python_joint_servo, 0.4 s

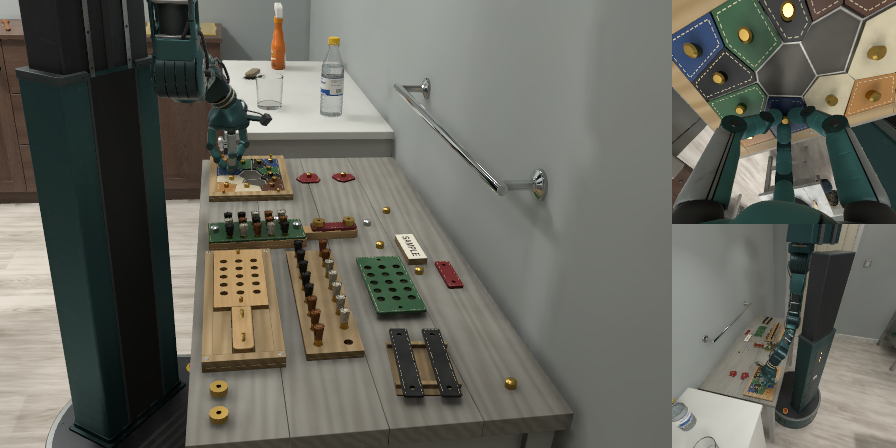R joints -121 1 85 -32 -59 -124, -53 324 30, 0 0 -100, -26 -97 0, 9, tips 0 -12 152, 13 7 152, -10 6 152. Torso joints 762. Base. Camera 821 -853 576, -40 81 -43, 89 46 5
arm.servo_j([-2.104, 0.010, 1.485, -0.558, -1.038, -2.172])
arm.gripper.move(0.009)
arm.move_thumb(0.000, -0.012, 0.152)
arm.move_index(0.013, 0.007, 0.152)
arm.move_middle(-0.010, 0.006, 0.152)
torso.move(0.762)
base.move(0.000, 0.000, 0.000)

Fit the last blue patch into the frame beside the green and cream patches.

arm.servo_j([-2.103, 0.007, 1.515, -0.548, -1.061, -2.190])
arm.gripper.move(0.018)
arm.move_thumb(0.000, -0.019, 0.152)
arm.move_index(0.019, 0.010, 0.152)
arm.move_middle(-0.017, 0.010, 0.152)
base.move(0.000, 0.000, -0.001)
